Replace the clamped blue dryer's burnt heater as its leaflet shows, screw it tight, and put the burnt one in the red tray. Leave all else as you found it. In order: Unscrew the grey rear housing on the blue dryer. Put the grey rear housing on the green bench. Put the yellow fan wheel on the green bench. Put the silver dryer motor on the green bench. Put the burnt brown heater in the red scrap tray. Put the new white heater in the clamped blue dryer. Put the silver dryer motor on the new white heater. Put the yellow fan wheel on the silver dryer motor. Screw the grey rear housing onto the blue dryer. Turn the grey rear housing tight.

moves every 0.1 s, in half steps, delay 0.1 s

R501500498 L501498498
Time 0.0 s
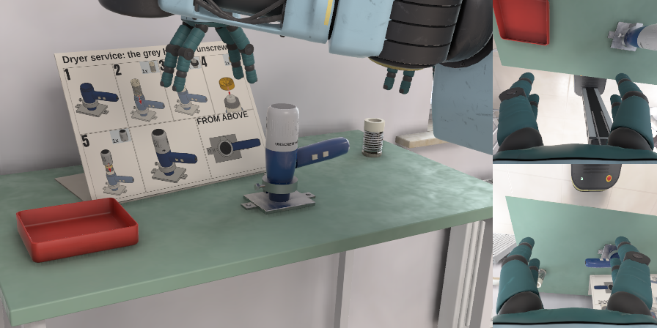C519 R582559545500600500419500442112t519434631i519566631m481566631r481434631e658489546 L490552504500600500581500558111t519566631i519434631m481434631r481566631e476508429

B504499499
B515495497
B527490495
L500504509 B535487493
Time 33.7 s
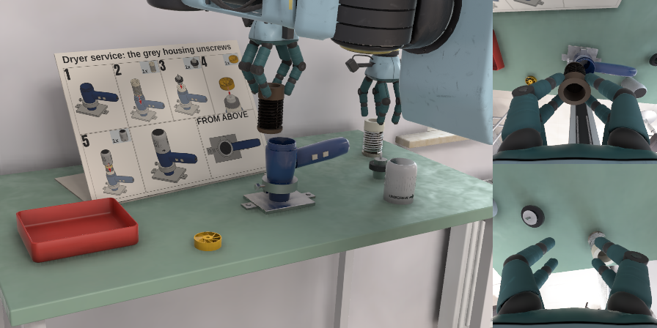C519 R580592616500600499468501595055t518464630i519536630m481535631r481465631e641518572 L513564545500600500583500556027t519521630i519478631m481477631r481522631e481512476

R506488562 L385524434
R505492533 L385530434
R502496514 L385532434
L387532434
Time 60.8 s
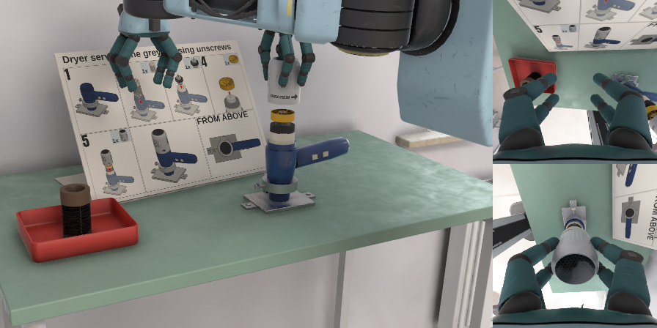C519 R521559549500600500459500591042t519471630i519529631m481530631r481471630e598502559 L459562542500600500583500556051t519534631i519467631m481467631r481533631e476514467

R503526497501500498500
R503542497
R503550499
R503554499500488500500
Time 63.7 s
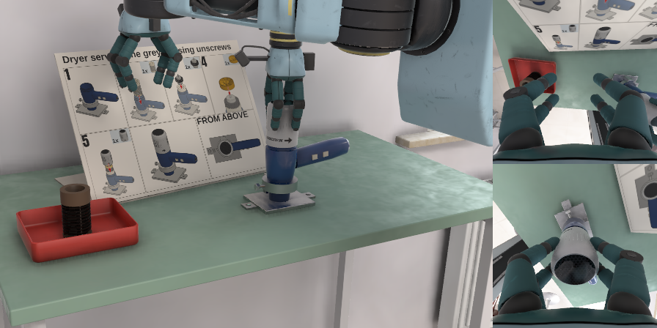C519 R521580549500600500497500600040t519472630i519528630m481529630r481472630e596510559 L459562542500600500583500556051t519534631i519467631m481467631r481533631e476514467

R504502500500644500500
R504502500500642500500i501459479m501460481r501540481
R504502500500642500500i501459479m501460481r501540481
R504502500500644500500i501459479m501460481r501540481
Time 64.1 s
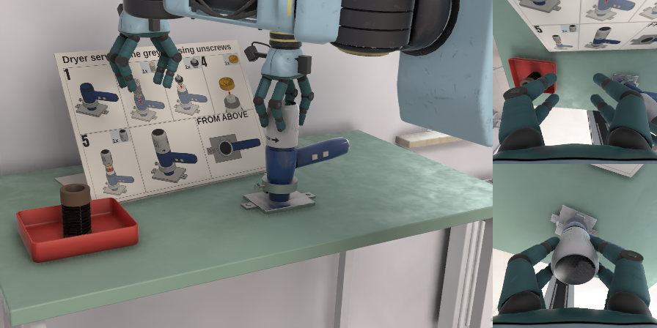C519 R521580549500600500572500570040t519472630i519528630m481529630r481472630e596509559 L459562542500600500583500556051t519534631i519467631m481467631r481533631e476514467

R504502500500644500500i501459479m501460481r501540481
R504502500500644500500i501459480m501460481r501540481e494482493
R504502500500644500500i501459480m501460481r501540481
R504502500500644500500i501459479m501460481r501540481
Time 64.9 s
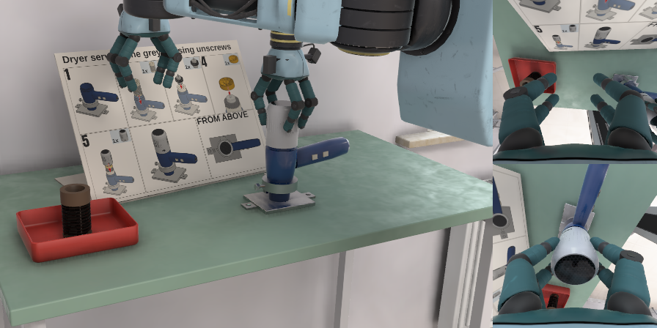C519 R521580549500600500564500423040t519472630i519528630m481529630r481472630e595504558 L459562542500600500583500556051t519534631i519467631m481467631r481533631e476514467

R504502500500642500500i502459480m502460481r502540481
R503502499500642500500i502459480m502460481r502540481
R503502499500634500500t499520494i501467487m501468488r501532488
R503500499500596500500t500507498i501488497m501489497r501511497
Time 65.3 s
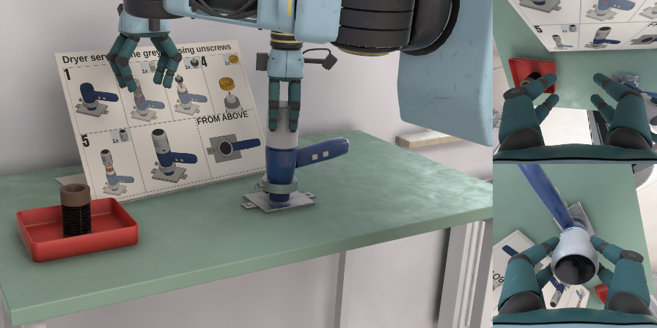C519 R521580549499600500487500401040t519472630i519528630m481529630r481472630e594501556 L459562542500600500583500556051t519534631i519467631m481467631r481533631e476514467

R503498499500546500500t500499500i500501500m500501500r500499500
R504498500500476500500t500497500i500503500m500503500r500497500
R504498500500420500500t500496500i500505500m500505500r500495500
R504500500500384500500t499492500i500507500m500507500r500492500
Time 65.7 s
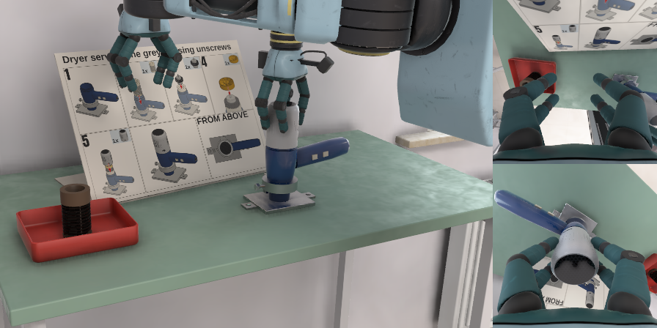C519 R521580549500600500453500412045t520470630i519531630m481531630r481469630e594500556 L459562542500600500583500556051t519534631i519467631m481467631r481533631e476514467

R503500497500370500500t499492501i500508500m500508500
R503500497500366500500t499495501i500505500m500505500r500496500
R503498499500366500500t500499501i500502501m500502501
R504498500500366500500r500500501
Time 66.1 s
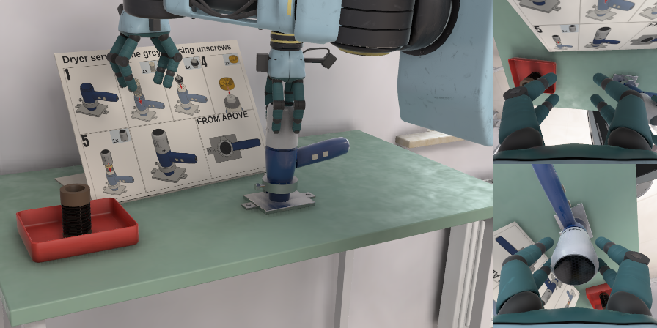C519 R521580549500600500531500405060t519462631i519538630m481538631r481463630e595504557 L459562542500600500583500556051t519534631i519467631m481467631r481533631e476514467

R503498499500366500500
R503500499500366500500i500499500m500499500e499512502
R503500499500366500500
R503500499499366502500
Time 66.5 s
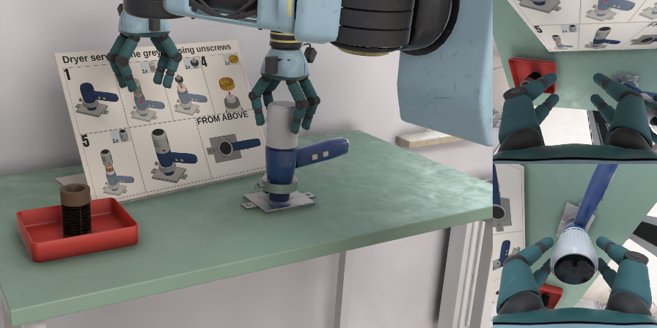C519 R521580549500600500584499446060t519463631i519538631m481538631r481462631e595506558 L459562542500600500583500556051t519534631i519467631m481467631r481533631e476514467

R503500499499368502500
R504498500499368502500
R504498500502366501500
R504498500502366501500
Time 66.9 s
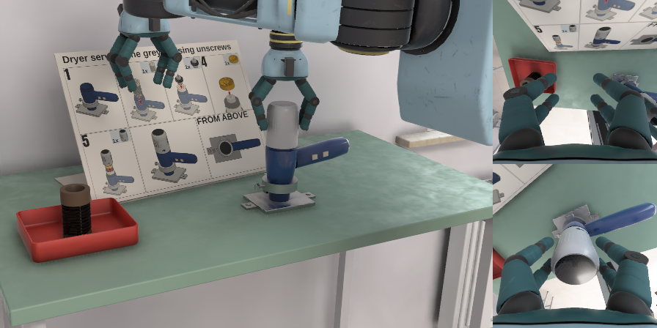C519 R521580549500600499598500521059t519463631i519537631m481537631r481463631e595508559 L459562542500600500583500556051t519534631i519467631m481467631r481533631e476513467

R503500499500366500500
R503500499500366500500
R503498499500370500500
R503498499500390500500
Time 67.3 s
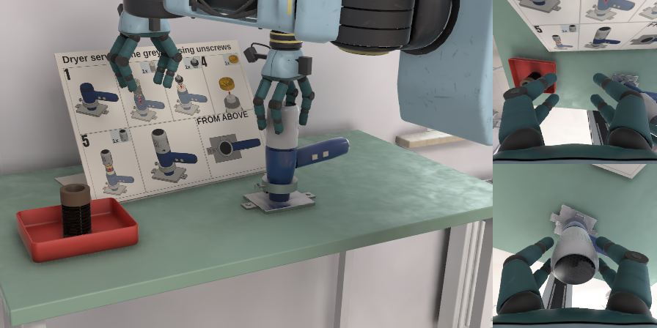C519 R521580549501600500554500584059t519463631i519537631m481537631r481463631e596510559 L459562542500600500583500556051t519534631i519467631m481467631r481533631e476513467

R504500500500416500500t500506500i500494500m500494500r500506500
R504500500500450500500t500512500i500488500m500488500r500512500
Rt500512500i500488500m500488500
R503500499t500501500i500498500m500498500r500502500
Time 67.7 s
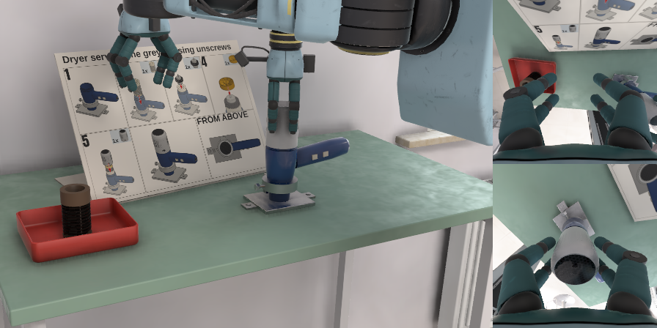C519 R521580549501600500501500600046t519469631i519532631m481531631r481469632e596511559 L459562542500600500583500556051t519534631i519467631m481467631r481533631e476513467

Rt500510497i500483496m500484496r500516496
Rt500521492i500466487m500467487r500532487
Rt500530488i500456479m500457479r500543479
Rm500459480r500541480
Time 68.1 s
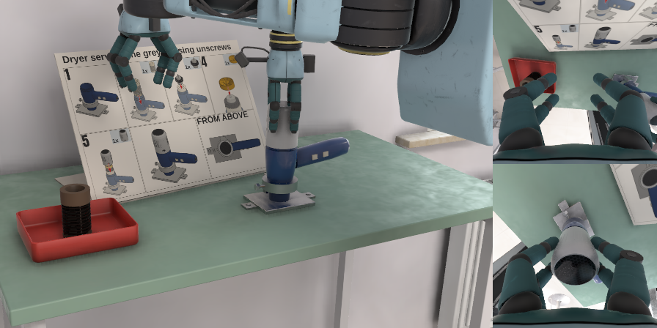C519 R521580549501600500499500600042t519471630i519530631m481529631r481471631e596511559 L459562542500600500583500556051t519534631i519467631m481467631r481533631e476513467

Rt499527490
R503498499499524502500
R503498499499568502500e501490498
R503500499499608502500
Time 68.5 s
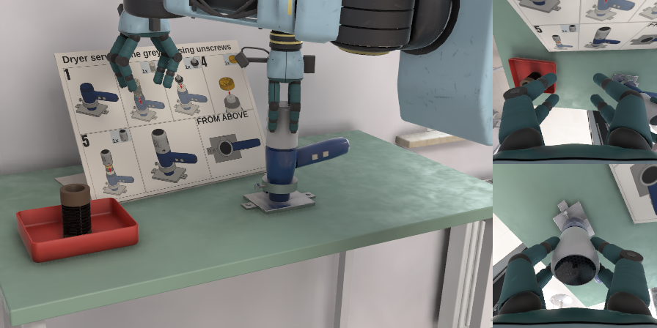C519 R521580549500600500513500599041t520472630i519529631m481528631r481472631e596511559 L459562542500600500583500556051t519534631i519467631m481467631r481533631e476513467

R503500499500632500500
R503500499500638500500
R503500499500640500500
R504500500499640502500
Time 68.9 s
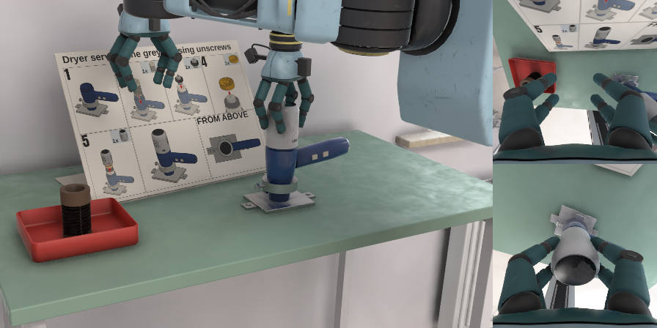C519 R521581549501600500572499569041t520472630i519529631m481528631r481472631e595509559 L459562542500600500583500556051t519534631i519467631m481467631r481533631e476514467

R504500500499642502500
R504500500499642502500
R504500500500642500500e496484494
R504500500500640500500
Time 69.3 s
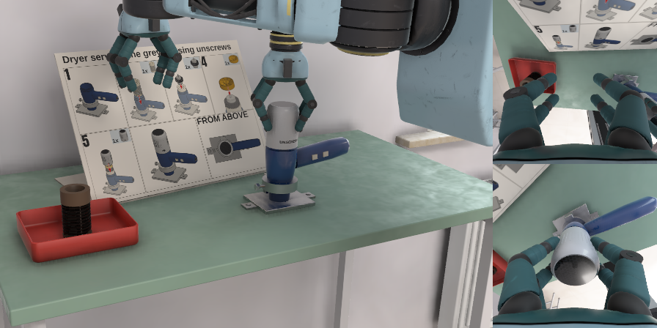C519 R521581549500600499600500494041t520472630i519529631m481528630r481472631e596508559 L459562542500600500583500556051t519534631i519467631m481467631r481533631e476514467

R504500500500640500500
R504500500500640500500
R504500500500640500500
R504500500500640500500
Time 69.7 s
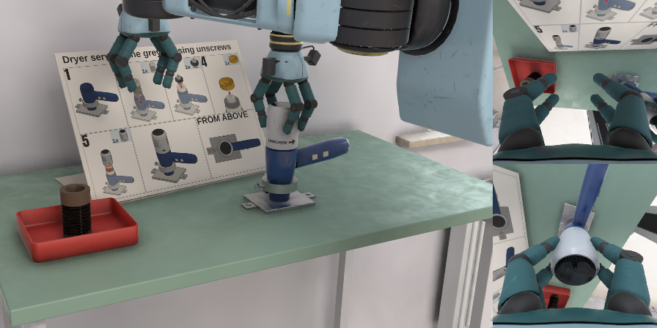C519 R521581549500600499563500423041t520472630i519529631m481528630r481472631e595505558 L459562542500600500583500556051t519534631i519467631m481467631r481533631e476513467

R505500498500640500500
R505500498501642498500
R505500498501642498500
R505498498500616500500t499514496i500477493m500478493r500522493
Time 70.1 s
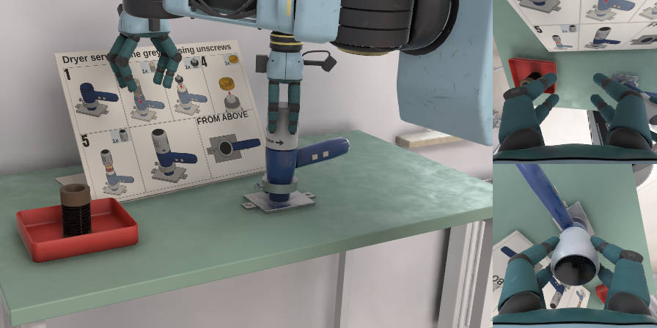C519 R521581549500600500486500401041t520472630i519529631m481528630r481472631e595503557 L459562542500600500583500556051t519534631i519467631m481467631r481533631e476513467

R505498498500572500500t500499500i500499500m500499500r500499500
R505496498500508500500t500498500i500502500m500502500r500498500
R505496498500446500500t500496500i500504500m500504500r500496500
R505498498500400500500t500493500i500507500m500507500r500492500
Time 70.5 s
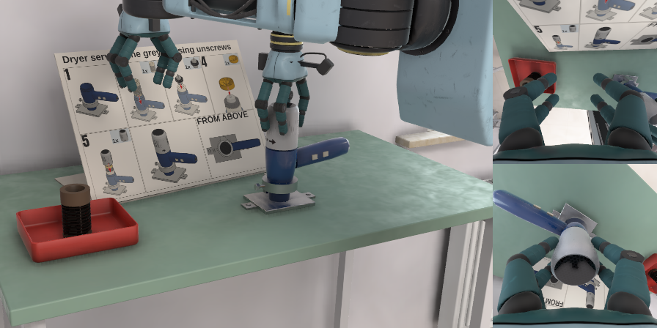C519 R521581549500600500452500412046t520470630i519531631m481531631r481470631e594501556 L459562542500600500583500556051t519534631i519467631m481467631r481533631e476513467

R503498497500376500500t499492501i500507500m500508500r500492500
R503498499502370501500t499495501i500505500
R502498501502368501500i500502500m500503500r500498500
R502500501502370501500e499510502
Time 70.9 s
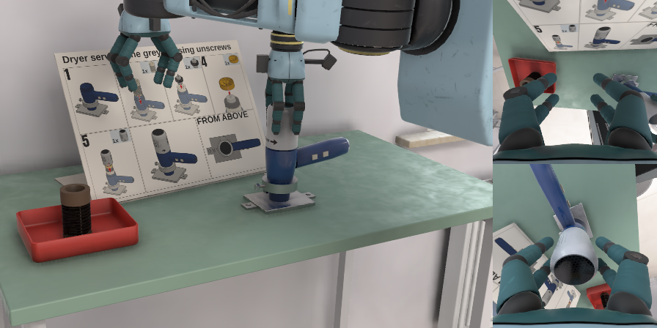C519 R521581549500600500520500402059t519462631i519537631m481538631r481462631e595504557 L459562542500600500583500556051t519534631i519467631m481467631r481533631e476513467

R503500499500370500500m500499500
R503500497500370500500
R503498497500368500500
R504498500500368500500
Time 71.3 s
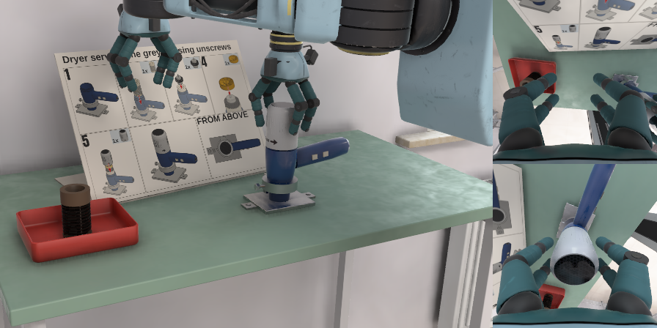C519 R521581548500600499582500443059t519462631i519538631m481538631r481462631e595505558 L459562542500600500583500556051t519534631i519467631m481467631r481533631e476513467

R504498502500370500500
R504500500500370500500
R503500499499370502500
R503500499499370502500
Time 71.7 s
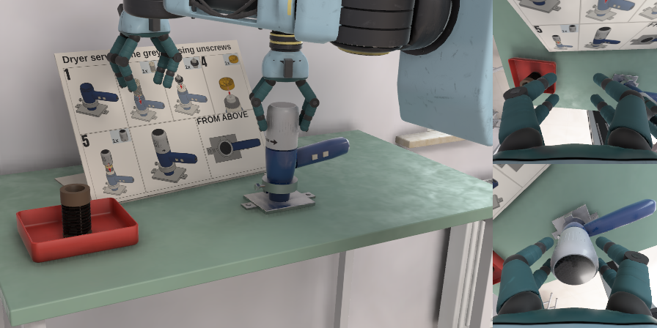C519 R521581549501600500599499516059t519462631i519538631m481538631r481462631e595508559 L459562542500600500583500556051t519534631i519467631m481467631r481533631e476513467

R503498499499370502500
R503498499500370500500
R504498500502368501500
R503500499500368500500
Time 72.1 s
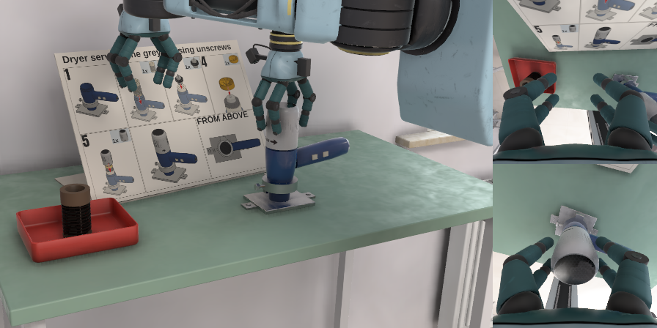C519 R521581549501600500560500580059t519462631i519538631m481538631r481462631e596510559 L459562542500600500583500556051t519534631i519467631m481467631r481533631e476513467

R503500499500368500500
R503498499500370500500
R504498500499370502500e502502501
R504498500499382502500 Le503496503
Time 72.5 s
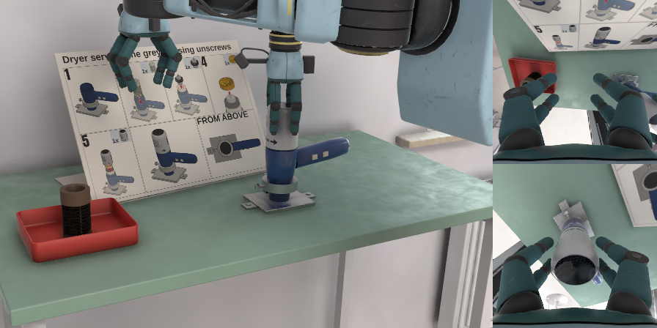C519 R521581549501600500487500599059t519462631i519538631m481537631r481462631e596512559 L459562542500600500583500556051t519534631i519467631m481467631r481533631e476513467

R504500500500404500500
R503498499500434500500t500512500i500488500m500488500r500512500
R503502499500464500500
Rt500512500i500488500m500488500r500512500
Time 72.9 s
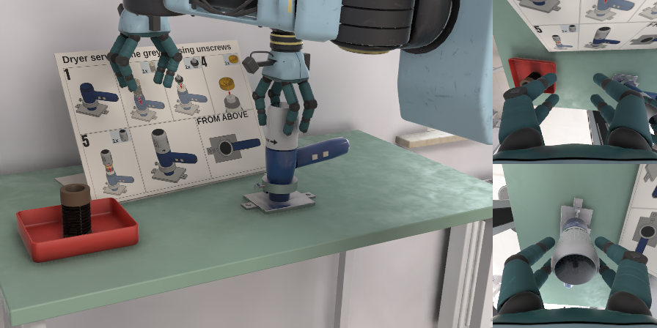C519 R521581549500600500439500579050t519468631i519533631m481533631r481466631e596511560 L459562542500600500583500556051t519534631i519467631m481467631r481533631e476513467

Rt500503499i500493499m500494499r500506499
Rt500515496i500476493m500477493r500523493
Rt500525490i500461482m500462483r500538483
Rt500528489i500457479m500458480r500541480
hold
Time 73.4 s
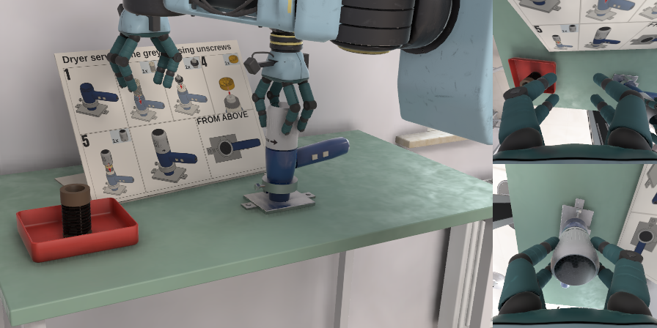C519 R521581549500600500436500577041t520472630i519529631m481528630r481472631e596512560 L459562542500600500583500556051t519534631i519467631m481467631r481533631e476513467

R503498499500508500500i500459480
R503500499500546500500
R503500499500590500500
R503500499500622500500
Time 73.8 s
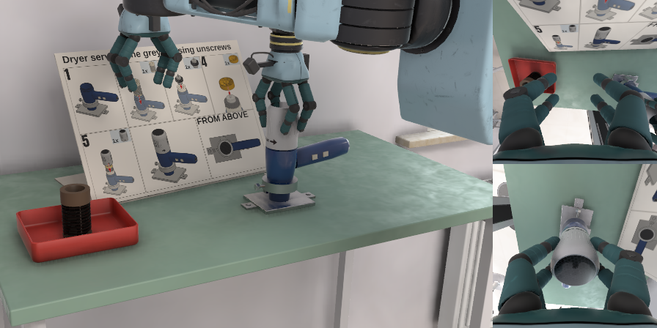C519 R521581549500600500447500585040t520472630i519529631m481528630r481472631e596511559 L459562542500600500583500556051t519534631i519467631m481467631r481533631e476513467

R503500499500636500500
R503500499500638500500
R503500499500640500500
R503500499499640502500
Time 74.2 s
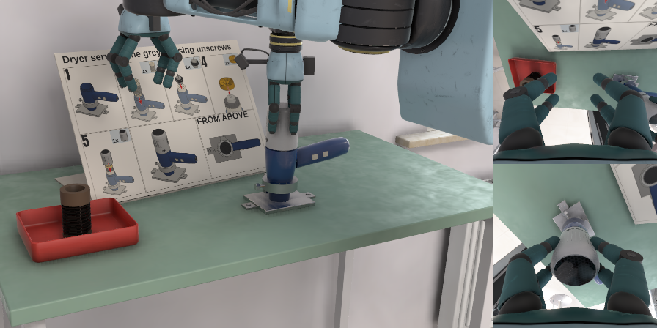C519 R521581549501600500511500599040t520472630i519529631m481528630r481472631e596511559 L459562542500600500583500556051t519534631i519467631m481467631r481533631e476513467

R503500499499640502500
R504500500500640500500
R504500500500640500500
R504500500500640500500
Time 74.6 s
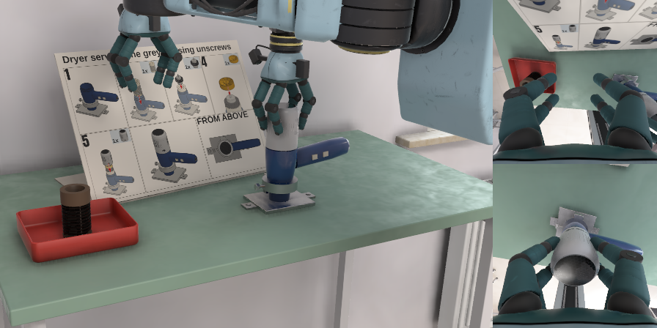C519 R521581549500600499580500560040t520472630i519529631m481528630r481472631e596510559 L459562542500600500583500556051t519534631i519467631m481467631r481533631e476513467

R504500500502640501500e496484494
R504500500500640500500
R504500500500640500500
R504500500500640500500
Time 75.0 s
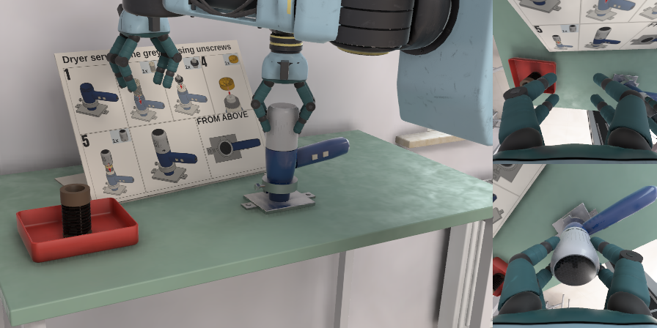C519 R521582549500600500598500482040t520472630i519529631m481528630r481472631e595507558 L459562542500600500583500556051t519534631i519467631m481467631r481533631e476513467

R504500500500640500500
R504500500500640500500
R504500500500640500500
R504500500500640500500
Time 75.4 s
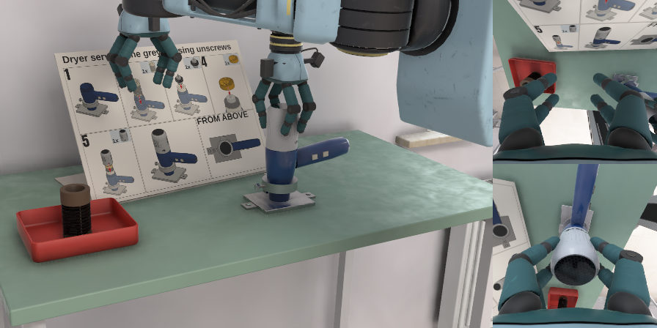C519 R521582549500600499554500416040t520472630i519529631m481528630r481472631e595505558 L459562542500600500583500556051t519534631i519467631m481467631r481533631e476513467

R504500500500636500500
R505500498500614500500
R505500498500588500500
R505500498500564500500
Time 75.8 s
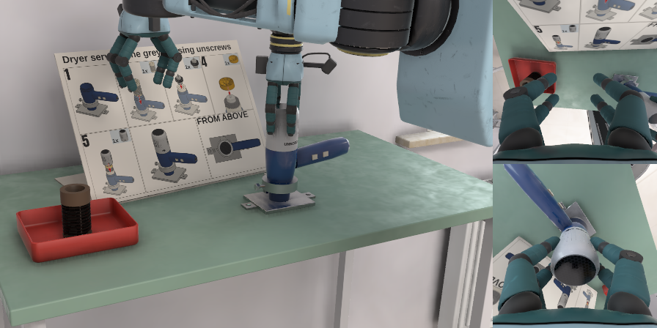C519 R521582549499600500479500402040t520472630i519529631m481528630r481472631e594503557 L459562542500600500583500556051t519534631i519467631m481467631r481533631e476513467

R505500498500548500500
R505500498500532500500t498526490i501459480m501460480r501540481
Ri501459480m501460480r501540481
Ri501459480m501460480r501540481
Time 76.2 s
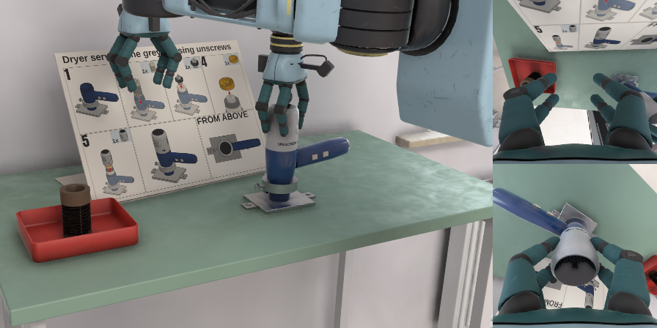C519 R521582549499600500449500414040t520472630i519529631m481528630r481472631e594502556 L459562542500600500583500556051t519534631i519467631m481467631r481533631e476513467

Ri501459480m501459480r501540481
Ri501459480m501459480r501540481
Ri501459480m501459480r501540481
R503500497500512500500i501459480m501459480r501540481
R503500497500532500500i501459480m501459480r501540481
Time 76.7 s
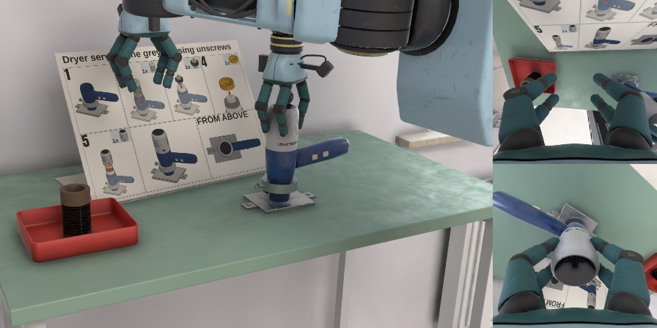C519 R521582549499600500448500415041t519472630i519529631m481528630r481472631e594502556 L459562542500600500583500556051t519534631i519467631m481467631r481533631e476513467

R503500497500538500500i501459480m501459480r501540481
R503500499500532500500i501460480m501459480r501539481
R503498499i501460481m501459480r501540481
Ri501460481m501459480r501540481
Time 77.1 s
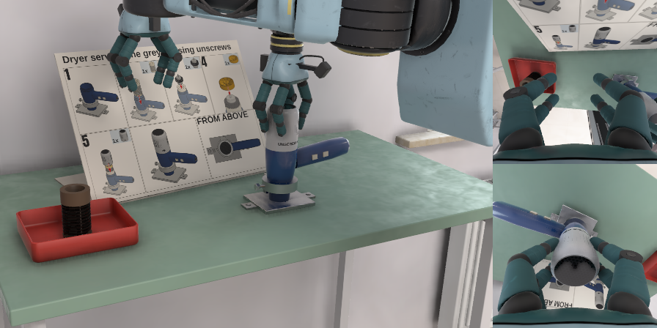C519 R521582549499600500438500421041t518471630i519528631m481529631r481472631e594501556 L459562542500600500583500556051t519534631i519467631m481467631r481533631e476513467

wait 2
Rt500515496i501478493m501477493r501522493
Rt500499500i500499500m500499500r500499500
R503496499t500498500i500502500m500502500r500498500
R503494499t500496500i500504500m500504500r500496500
R502482501t500490500i500511500m500509500r500491500e496488494
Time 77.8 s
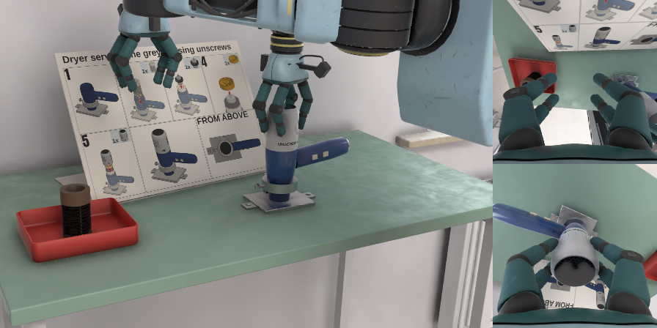C519 R521582548500600500437500423045t518469630i519530631m481531631r481469631e594501556 L459562542500600500583500556051t519534631i519467631m481467631r481533631e476513467

R503464499t501488501i500513500m500512500r500488500
R504442500t501492501i500510500m500509500r500491500
R507426499i500505500m500504500
R515418500i500501500r500499500
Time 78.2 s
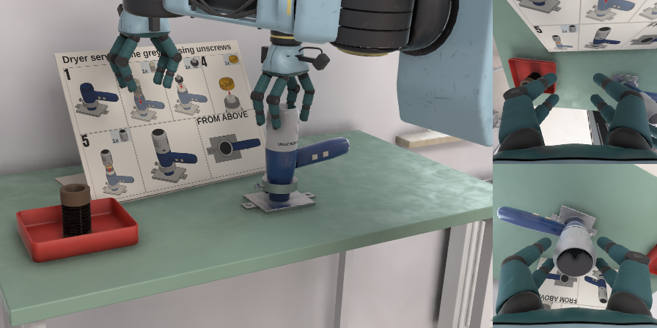C519 R521575549499600500433500425068t518458631i519542631m481542631r481459631e595496555 L459562542500600500583500556051t519534631i519467631m481467631r481533631e476513467

R530418503t500501500
R560434508
R589450513
R613464517
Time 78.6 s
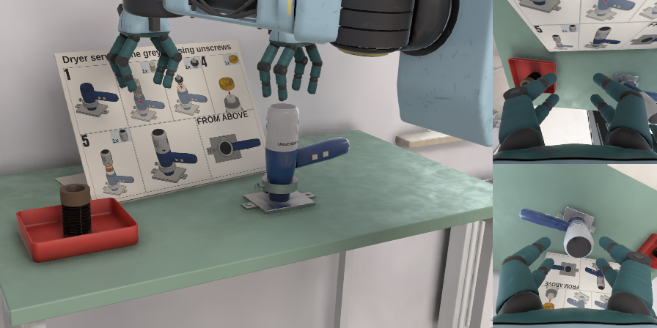C519 R525564549499600500433500426068t519458631i519542631m481542631r481458631e600491556 L459562542500600500583500556051t519534631i519467631m481467631r481533631e476513467

R624470518
R627474517
R619478515
R598482512
